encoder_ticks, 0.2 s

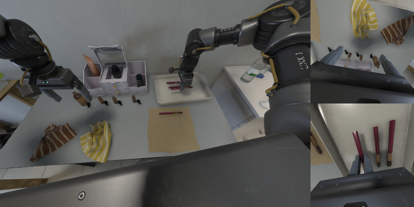R joints 106 31 -123 97 -64 11 67, 550 -270 61, 1 0 -100, 100 -5 1, 12. L joints 134 37 -116 127 -71 29 -12, 419 252 241, 0 1 -100, 17 99 0, 110. Torso joints 624. Base. Head -11 55. Camera 120 -13 559, 56 -11 -82, -19 -98 0
3257,2397,650,3148,1317,2170,2815,12,3569,2466,731,3497,1239,2372,1907,110,624,0,0,2048,1925,2678

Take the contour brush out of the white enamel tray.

3271,2396,678,3227,1297,2157,2905,8,3569,2467,731,3498,1238,2372,1907,110,624,0,0,2048,1925,2678
